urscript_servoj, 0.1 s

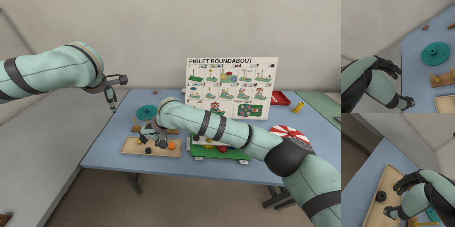R joints 91 17 -60 85 92 -76 26, 487 167 66, 0 -1 -100, 21 98 -1, 35, tips 13 16 104, 20 64 106, 6 63 105. L joints 105 87 -70 119 110 -114 125, 534 300 209, -1 0 -100, -84 -54 1, 50, tips 12 -8 105, 20 -71 105, 5 -71 105. Torso joints 136. Base. Head 11 26. Camera 229 19 469, 73 17 -67, 18 -98 -5
servoj([1.5865, 0.3027, -1.0459, 1.4835, 1.6121, -1.3284, 0.4487]) # right
rq_move(144) # right
set_thumb([0.013, 0.016, 0.104]) # right
set_index([0.020, 0.064, 0.106]) # right
set_middle([0.006, 0.063, 0.105]) # right
servoj([1.8350, 1.5222, -1.2148, 2.0824, 1.9254, -1.9908, 2.1877]) # left
rq_move(96) # left
set_thumb([0.012, -0.008, 0.105]) # left
set_index([0.020, -0.071, 0.105]) # left
set_middle([0.005, -0.071, 0.105]) # left
set_torso([0.136])
set_base([0.000, 0.000, 0.0000])
set_head([0.1895, 0.4568])

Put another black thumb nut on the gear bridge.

servoj([1.5742, 0.2391, -1.0457, 1.4076, 1.6285, -1.3022, 0.3275]) # right
set_thumb([0.012, 0.016, 0.104]) # right
servoj([1.8356, 1.5210, -1.2149, 2.0820, 1.9259, -1.9914, 2.1886]) # left
rq_move(95) # left
set_index([0.020, -0.070, 0.105]) # left
set_middle([0.005, -0.070, 0.105]) # left
set_base([0.000, 0.000, -0.0002])
